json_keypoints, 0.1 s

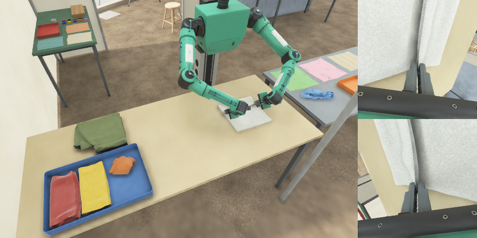R 495 -130 811, -67 -1 -74, 74 0 -67, 4. L 490 119 811, -67 -1 -74, -74 -1 67, 4. Base. Camera 1423 -798 1870, -66 23 -72, 34 94 -2
{"right": {"points": [575.6, -129.2, 900.1, 486.4, -130.2, 818.9, 504.1, -130.1, 803.0]}, "left": {"points": [570.7, 119.9, 900.4, 481.3, 118.7, 819.4, 498.9, 118.8, 803.5]}, "base": [0.0, 0.0, 0.000]}

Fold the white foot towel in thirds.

{"right": {"points": [575.6, -129.1, 899.9, 487.6, -130.2, 817.7, 502.5, -130.1, 804.3]}, "left": {"points": [571.0, 119.8, 900.2, 482.8, 118.4, 818.3, 497.6, 118.6, 804.8]}, "base": [0.0, 0.1, 0.000]}
